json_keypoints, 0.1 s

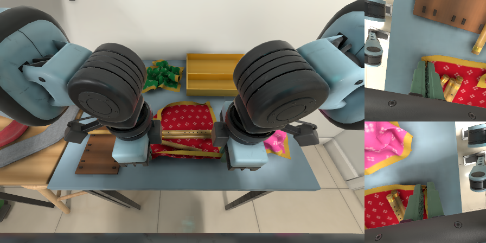R 383 -97 45, 5 1 -100, -100 0 -5, 8. L 388 82 34, 0 -1 -100, 100 3 0, 3. Base. Head 0 54. Camera 244 0 366, 58 0 -81, 0 -100 0
{"right": {"points": [376.7, -98.1, 164.5, 396.9, -96.9, 45.4, 368.6, -96.8, 44.0]}, "left": {"points": [388.0, 83.5, 154.2, 399.8, 82.8, 34.3, 377.2, 82.1, 34.2]}, "base": [0.0, 0.0, 0.000], "head": [0.002, 0.950]}

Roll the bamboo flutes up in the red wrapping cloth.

{"right": {"points": [367.6, -99.0, 159.5, 386.9, -98.8, 40.4, 362.4, -98.7, 39.0]}, "left": {"points": [387.2, 83.2, 151.2, 397.5, 82.8, 31.2, 377.5, 82.1, 31.2]}}
